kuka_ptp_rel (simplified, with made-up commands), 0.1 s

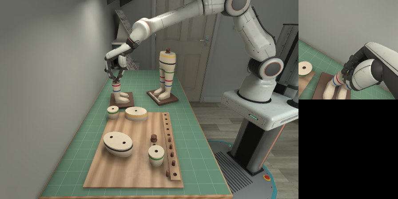R joints 27 34 77 -6 33 -11, 767 -332 173, 7 -3 -100, 90 -44 7, 0, tips 22 56 175, 34 75 178, 8 77 177, -14 61 79, -31 59 72. Torso joints 531. Base. Camera 911 464 492, -34 -79 -50, -92 39 1

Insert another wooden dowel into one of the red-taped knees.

GRIP(10.4)
SET_thumb({thumb_x 0.0, thumb_y -6.5, thumb_z 1.0})
SET_index({index_x 0.5, index_y 5.6, index_z 0.6})
SET_middle({middle_x 0.0, middle_y 5.7, middle_z 1.1})
SET_ring({ring_x 0.1, ring_y -1.0, ring_z 3.3})
SET_little({little_x 0.0, little_y -0.6, little_z 3.2})
